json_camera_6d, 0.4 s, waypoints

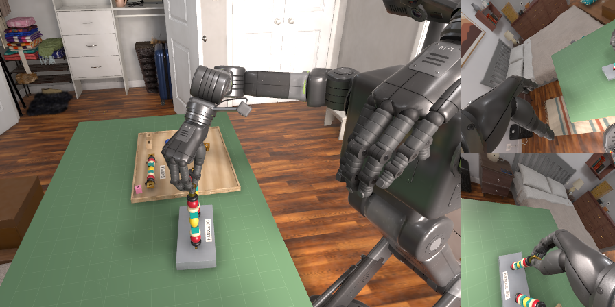R -87 69 734, 3 86 52, -57 44 -69, 1, tips 15 39 125, 23 55 125, 6 55 125, -10 43 56, -22 41 51. L 181 10 385, 1 86 51, 90 -22 36, 96, tips 15 12 123, 21 -106 124, 4 -106 125, -13 -107 122, -28 -104 102. Base. Camera 643, 0 -86 -51
{"right": {"position": [-0.087, 0.069, 0.734], "rotation": [0.818, 0.276, -0.505, -0.575, 0.437, -0.692], "gripper": 0.001, "thumb": [0.015, 0.039, 0.125], "index": [0.023, 0.055, 0.125], "middle": [0.006, 0.055, 0.125], "ring": [-0.010, 0.043, 0.056], "little": [-0.022, 0.041, 0.051]}, "left": {"position": [0.181, 0.010, 0.385], "rotation": [-0.426, -0.457, 0.781, 0.905, -0.221, 0.364], "gripper": 0.096, "thumb": [0.015, 0.012, 0.123], "index": [0.021, -0.106, 0.124], "middle": [0.004, -0.106, 0.125], "ring": [-0.013, -0.107, 0.122], "little": [-0.028, -0.104, 0.102]}, "base": [0.000, 0.000, 0.000]}

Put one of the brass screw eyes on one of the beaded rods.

{"right": {"position": [-0.088, 0.071, 0.735], "rotation": [0.074, 0.512, -0.856, -0.997, 0.065, -0.048], "gripper": 0.000, "thumb": [0.017, 0.054, 0.119], "index": [0.022, 0.047, 0.123], "middle": [0.005, 0.048, 0.122], "ring": [-0.010, 0.043, 0.056], "little": [-0.021, 0.041, 0.051]}, "left": {"position": [0.181, 0.011, 0.384], "rotation": [-0.426, -0.456, 0.781, 0.905, -0.221, 0.364], "gripper": 0.096, "thumb": [0.015, 0.012, 0.123], "index": [0.021, -0.106, 0.124], "middle": [0.004, -0.106, 0.125], "ring": [-0.013, -0.107, 0.122], "little": [-0.028, -0.104, 0.102]}, "base": [0.000, 0.000, 0.000]}
